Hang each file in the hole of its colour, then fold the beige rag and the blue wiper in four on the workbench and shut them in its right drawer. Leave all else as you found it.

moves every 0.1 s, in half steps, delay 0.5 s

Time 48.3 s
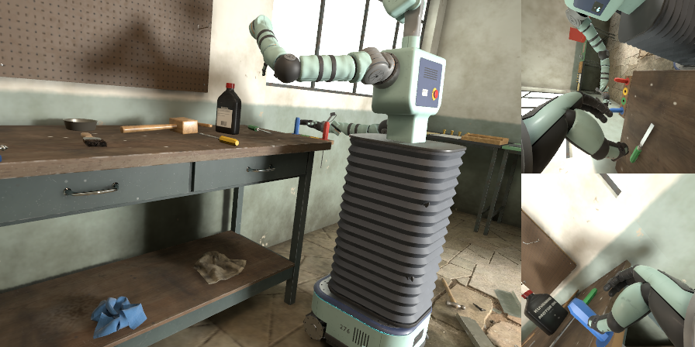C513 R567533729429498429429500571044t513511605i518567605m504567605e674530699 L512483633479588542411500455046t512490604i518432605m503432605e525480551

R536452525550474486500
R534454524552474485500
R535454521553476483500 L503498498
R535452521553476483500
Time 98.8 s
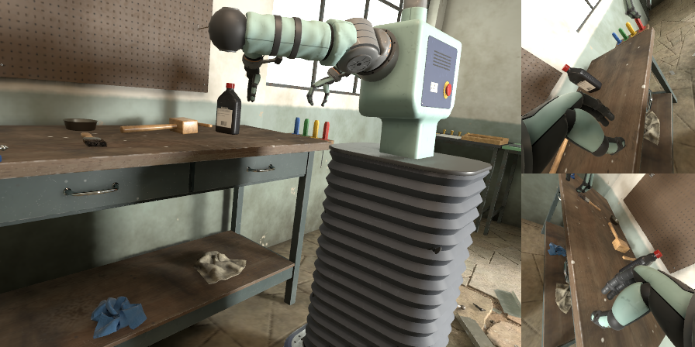C513 R563508615500600500400500508030t513518604i518560606m504561606e654486627 L497507549500600500509500400030t513482604i518439605m503439605e483470454

R526596482499486493500e523556474 L514594463493514501500
R520598484500488490500e512558473 L512598473490512500500
R513600490501490489500e503554475 L509602483487510500500
R506598495501490489500e496548475 L507600492488508502500
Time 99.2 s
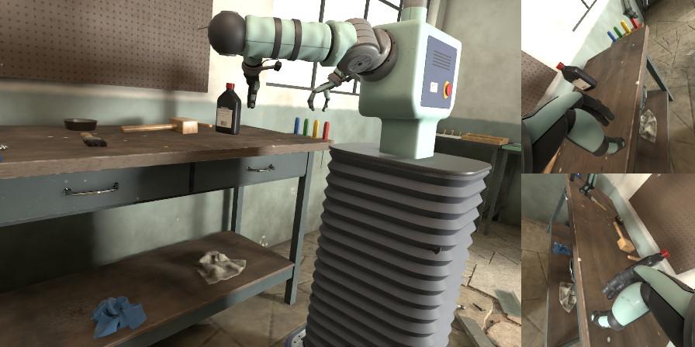C513 R565515613502600500400502504030t513518604i518560606m504561606e657490626 L498515546500600498505498400030t513482604i518439605m503439605e483473452

R505590496501492489500e490544477 L506592498488508502500
R503566498503494490500 L504568499491506502500
R503544498 L502544499496504501500
R502518499 L502518499497502500500
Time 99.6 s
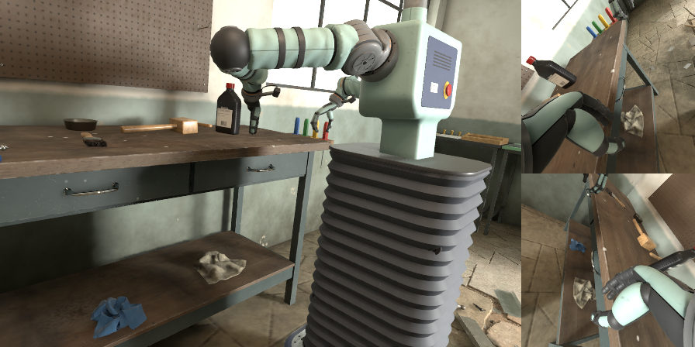C513 R571539609509600501401509493030t513518604i518560606m504561606e661504619 L501539538499600491494491401030t513482604i518439605m503439605e486485448

R502502499500500500500
R502498499
L500498500
hold
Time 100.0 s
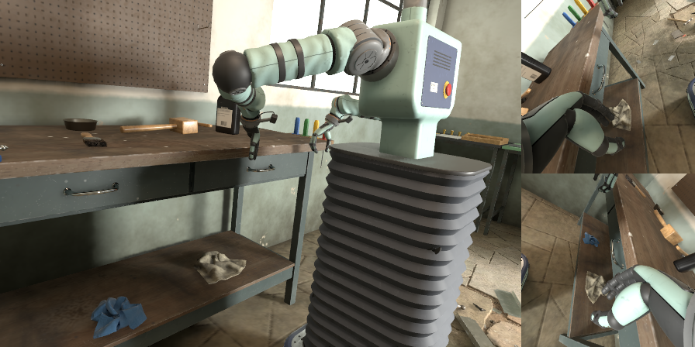C513 R572556608516599502402517488030t513518604i518560606m504561606e660511616 L502556537498599484489484402030t513482604i518439605m503439605e487493451

hold
L499496498
R499496498
hold
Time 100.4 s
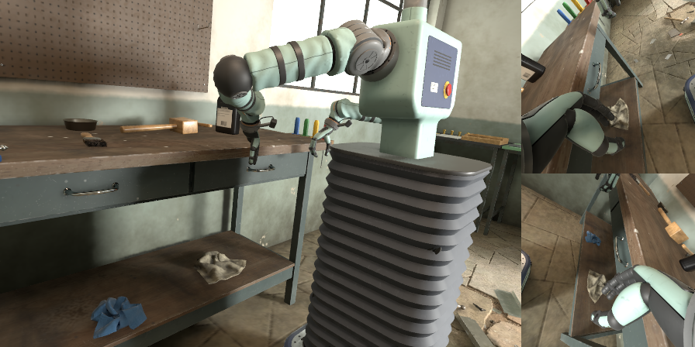C513 R572559608517599502402517487030t513518604i518560606m504561606e660512615 L502559537498598483488483402030t513482604i518439605m503439605e488495452

hold
hold
R500500500 L502500499
R502508499e498502507 L502508499e499510498
R502518499e499506511 L500518500e496518501
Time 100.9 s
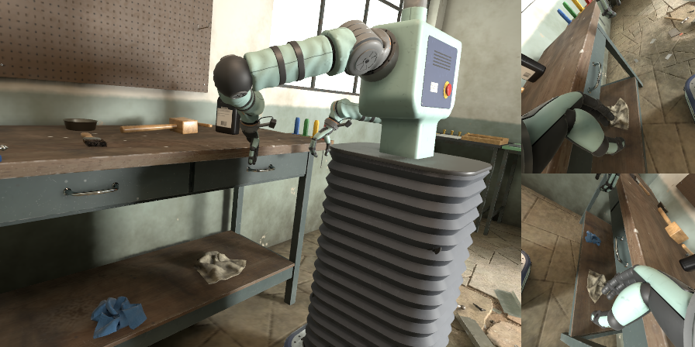C513 R572559608517599502402517488030t513518604i518560606m504561606e659512615 L501559537498598483488483402030t513482604i518439605m503439605e488494452

R501526502e498516514 L500526500e494526502
R501532502499500498500e497524515 L500532500e493534501
R500542500e497532515 L500542500e491544502
R500548500e497536512 L500548500e492548503
R502548499e499538511 L500548500e492546503
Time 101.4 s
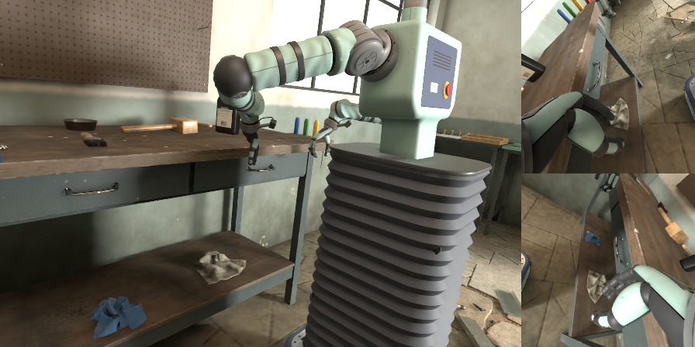C513 R572560608517599502402517488030t513518604i518560606m504561606e659513616 L502561537498598483488483402030t513482604i518439605m503439605e487496452

R503544500e497536512 L502544499499500498500e492544503
R500540500e497536512 L502540499e491542502
R500538500e497536512 L502538499e491542502
R503536500e497536512 L502536499e490540503
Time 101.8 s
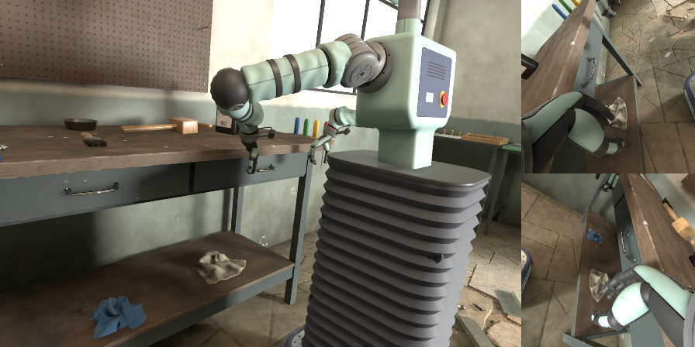C513 R572569608518598502402518487030t513518604i518560606m504561606e659519619 L501570537498598483488483402030t513482604i518439605m503439605e486505452

R502536499e497538512 L502536499e490540503
R502536499e496538514 L500536500e490542503
R502538499499500498500e496540514 L503538500e490544503
R502542499e496540514 L502540499e490544503
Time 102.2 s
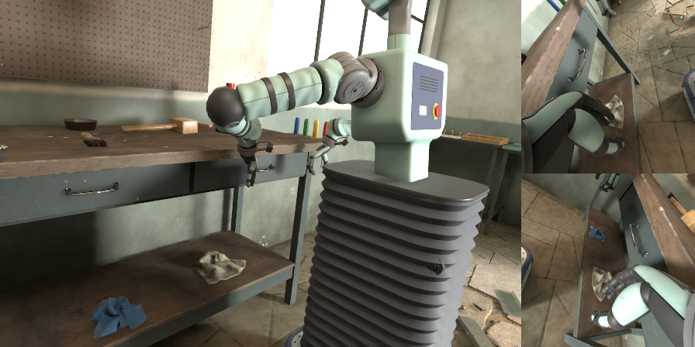C513 R571580608518598502402518487030t513518604i518560606m504561606e658527622 L501580537499598482488482402030t513482604i518439605m503439605e484515453

R502538499e497538515 L502538499e488542504
R502538499e497540515 L502538499e488544504
R502540499e497542515 L502540499e488546504
R501540502e497542515 L502542499e487546506
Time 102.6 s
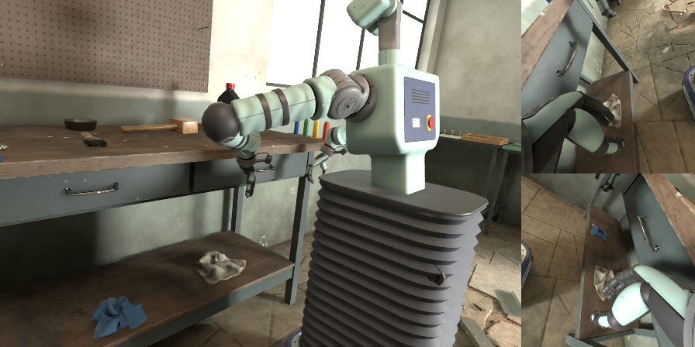C513 R572589608518598502402518487030t513518604i518560606m504561606e658536625 L501589537499598482488482402030t513482604i518439605m503439605e481524453

R500540500e495542517 L500540500e487546506
R502538499e495540517 L500538500e487544506
R502538499e495540517 L502536499e487542506
R502538499e495540517 L502536499e487544506
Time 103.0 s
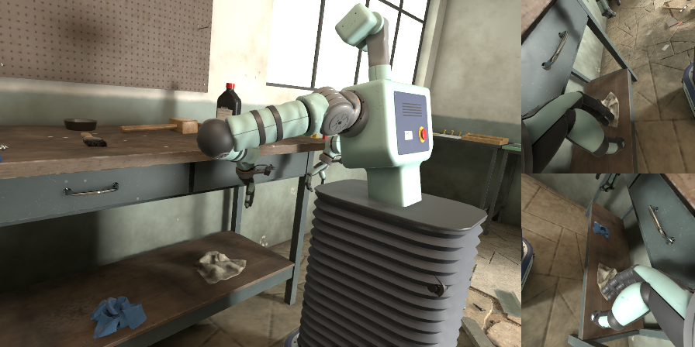C513 R572597608519598501403519487030t513518604i518560606m504561606e657542627 L501598537499598482488482402030t513482604i518439605m503439605e479531454

R502538499e494540518 L503538500e487544506
R500538500e494538518 L502538499e485544507
R500536500e494536518 L502536499e487542506
R502534499501500502500e494536518 L502534499e487540506
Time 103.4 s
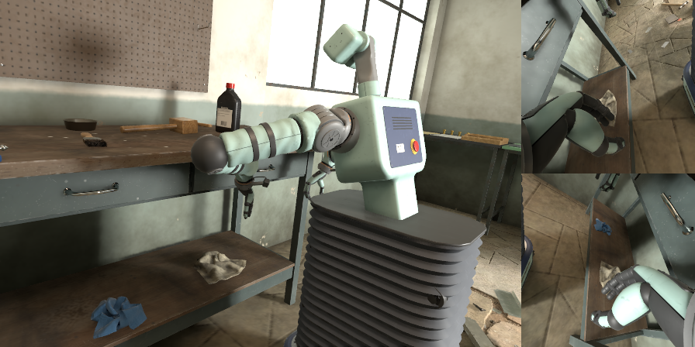C513 R572607608518598501403519487030t513518604i518560606m504561606e656551631 L501607537499598482488482402030t513482604i518439605m503439605e477541454

R500530497e496552511 L502534499e485540507
R500524497e505588493 L502536499499500498500e485540510
R503520500e507582487 L502530499e487532510
R504514502499500498500e504542492 L502518499499500498500
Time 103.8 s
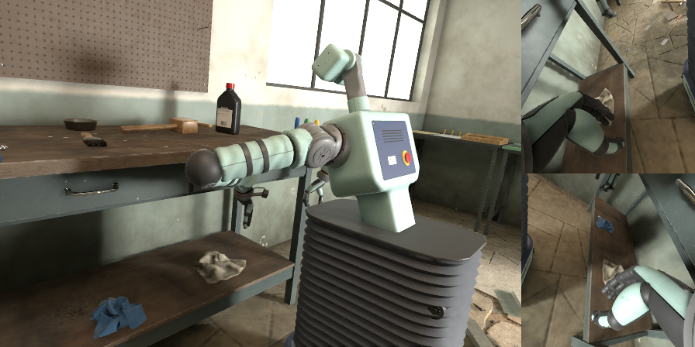C513 R572617608518598501403518487030t513518604i518560606m504561606e655562636 L501617537499598482488482402030t513482604i518439605m503439605e473552456

hold
hold
hold
hold
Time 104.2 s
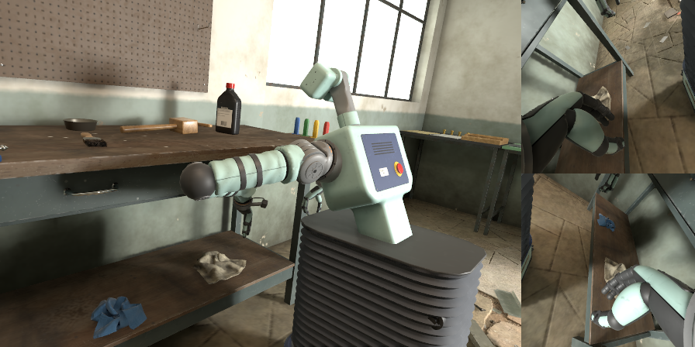C513 R571624608518598501402518487030t513518604i518560606m504561606e655576636 L502626537500598481488482402030t513482604i518439605m503439605e469560457

hold
R494516502501504507500t500495500i500505500m500505500 L499514506506496501500t500505500i500495500m500495500
R487534506501508514500 L496532514512492503500
R477560510500512523500 L491556525522488503500
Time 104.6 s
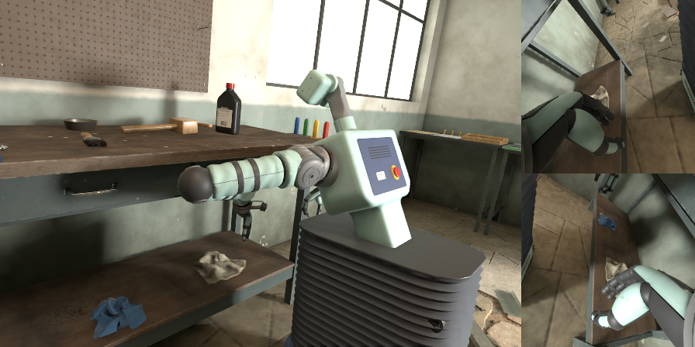C513 R572625608518598501403518487030t513518604i518560606m504561606e656577636 L502627537500598481488482402030t513482604i518439605m503439605e470560457

R468582515502516532500 L486578534532482502500
R465596517503520539500 L484592538538480503500
R464600519504522540500 L484596538539478504500
R465600517503522539500 L484594538539478504500
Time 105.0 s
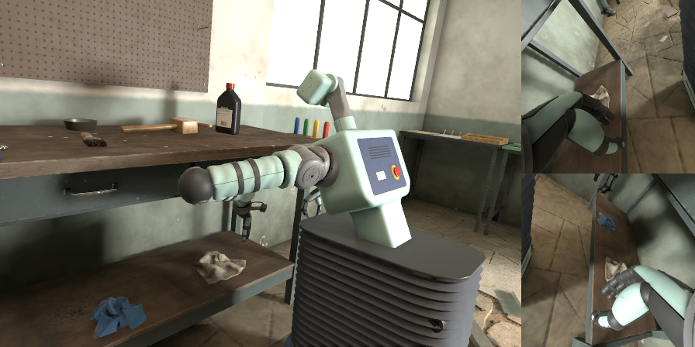C513 R570628608515599501402515489034t513516604i518563606m504563606e657581633 L501629538500599484490484402034t513484604i518437605m503437605e471564456

R466592515503520536500 L487588536537480504500
R475570510502516529500 L491566527528486503500
R485546507502510519500 L495542517518490503500
R492522503 L498520507510494503500
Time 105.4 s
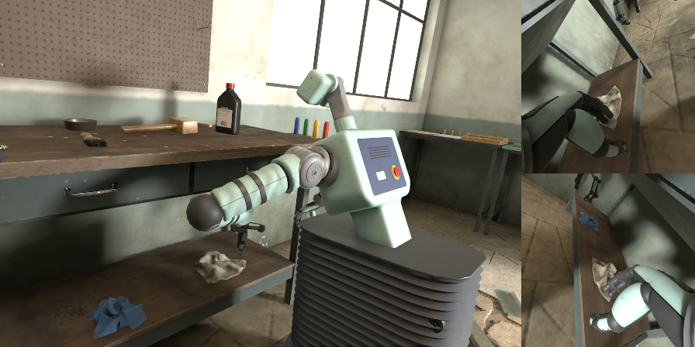C513 R562646612491600501400491502040t513513604i518565606m504566606e662599615 L498647546499600508504508400040t512486604i518434605m503434605e482586451

R497506500500502503500
L500500500
hold
B501500500
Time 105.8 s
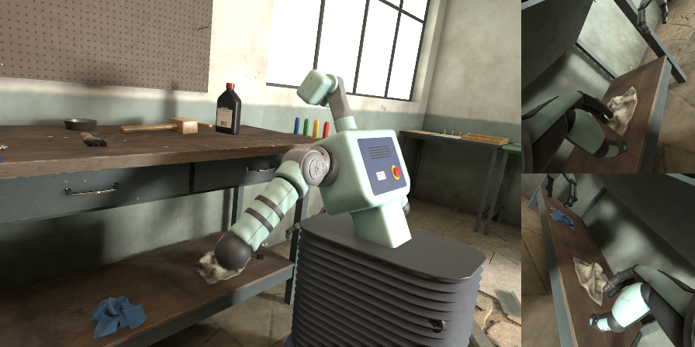C513 R555664615469595505406468515040t513513604i518565606m504566606e660609602 L495664554495595530515531406040t512487604i518434605m503434605e499603451

B509501499
B524504498
R498502501500500500500 B538506498
B546507498
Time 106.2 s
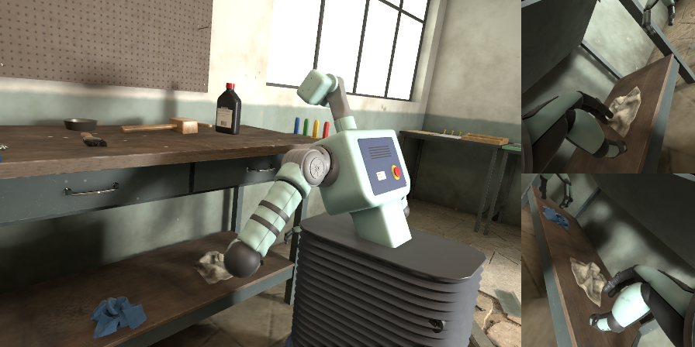C513 R554666616466594506407466516040t513513604i518565606m504566606e660610601 L495666555494594533517533407040t512487604i518434605m503434605e501604451

B545506497
R501498502 B535505497
B520503499
hold
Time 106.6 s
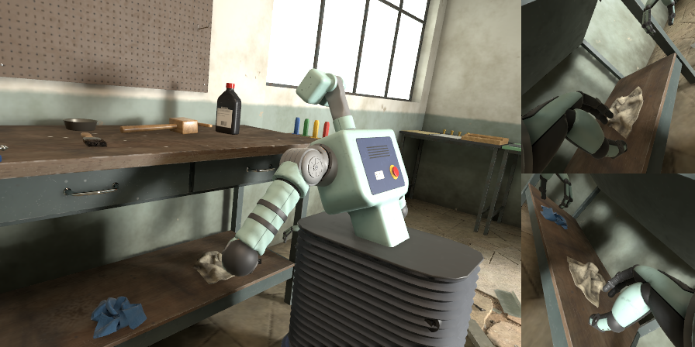C513 R550665620466594506408465516040t513513604i518565606m504566606e652610606 L490665559494594533516534407040t512487604i518434605m503434605e493604457

hold
hold
hold
hold
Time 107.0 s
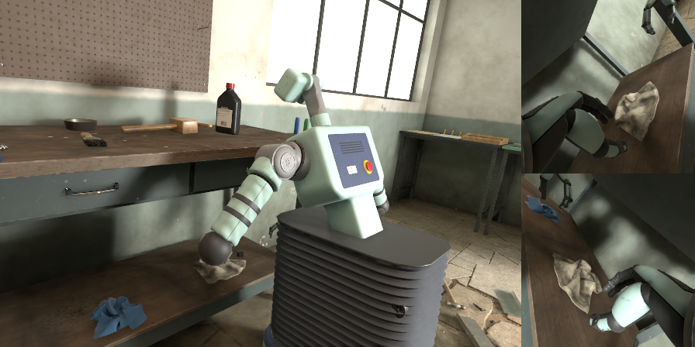C513 R535666631467594506407466517040t513513604i518565606m504566606e641610615 L475667571495594532516533407040t512487604i518434605m503434605e481604467

hold
hold
R488506504500502497500t500503500i500497500m500497500 L497506510497496500500t500497500i500503500m500503500
R470518511498506494500t500505499i500496499m500498499 L495518522493490498500t500496500i500502500m500501500
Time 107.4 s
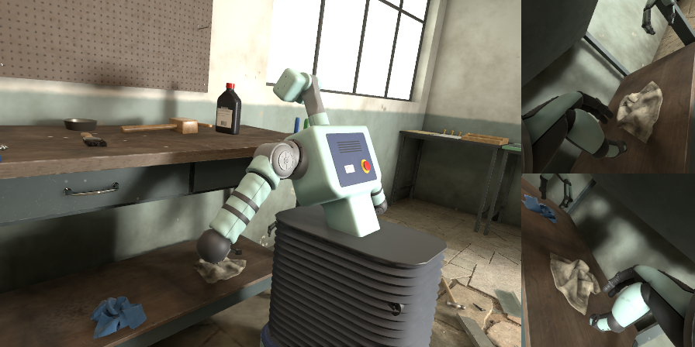C513 R536665631466594506408465517040t513513604i518565606m504566606e641610615 L475665571494594533516534407040t512487604i518434605m503434605e481604467

R448534521496512488500t500502500i500498500m500497500 L487534538489482496500t501490498i500506499m500503499
R432546531495514484500t500506499i500496499m500497499 L484546554488474494500t500497500i500502500m500501500
R421554535496516482500t500499500i500500501m500499500 L483554562484470492500t500502500
R416556536495518481500 L481558566482470494500i500499501
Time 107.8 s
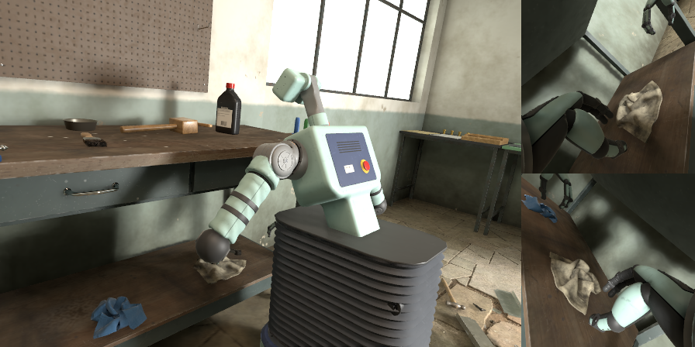C513 R535665631466594506408466517040t513513604i518565606m504566606e641610615 L475666571494594533516533407040t512487604i518434605m503434605e481604467

R416558536495518481500i500502500 L480558567482470494500i500499500
R418558535495518481500t500499501 L480556565482470494500
R428554529495516484500 L485554555485474494500
R445550524496512488500 L488552543488480497500
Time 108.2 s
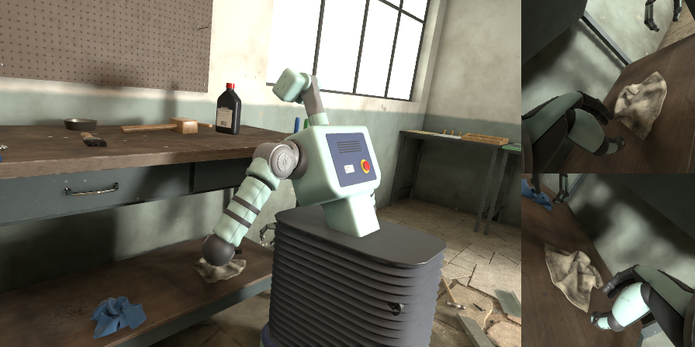C513 R523675637476597505407475526031t513518604i518561605m504562605e621619614 L472675581494597524532524408030t513480604i518439605m503437605e487615482

R467548513499506493500 L493548526492488499500
R484544505 L497544512497494500500
R492540503 L497540505
R497536502 L497536502
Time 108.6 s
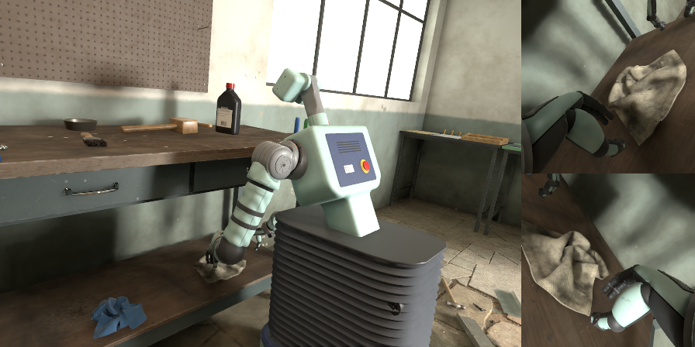C513 R505689645491600503408490539034t513516604i518563605m504562605e593620615 L468689595496599509553510415034t513484604i518438605m503437605e494622505

R500528500500502500500 L498528501
R500514500 L499516498
R501502502 L500504500
R502496499
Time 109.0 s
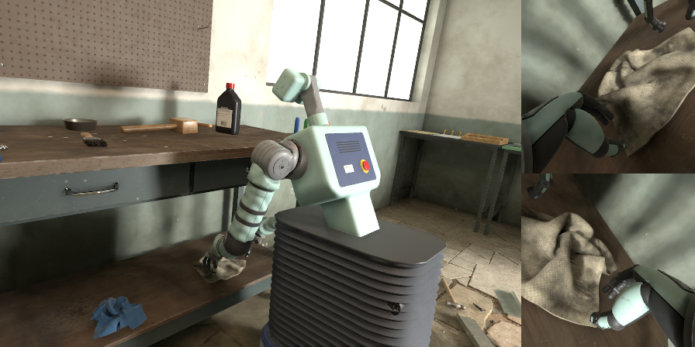C513 R498700647495600502410495543034t513516605i518563605m504562605e578616616 L466700600497600504559505420035t513484604i518437605m503437605e496622517

hold
hold
hold
Rt500499499
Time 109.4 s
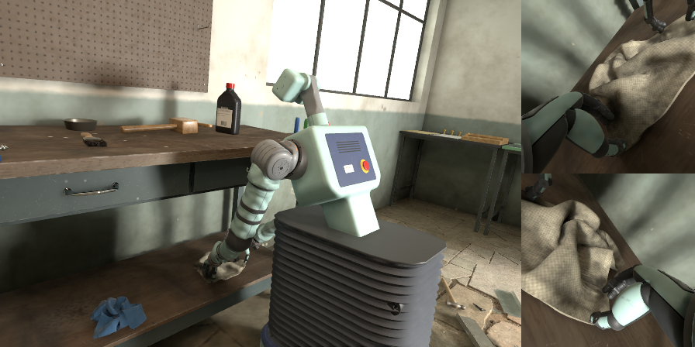C513 R498706648495600502410495543034t513516605i518563605m504562605e569613616 L466706600497600504559505420035t513484604i518437605m503437605e497621521

R503494495
R503492495
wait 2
R503494498
hold
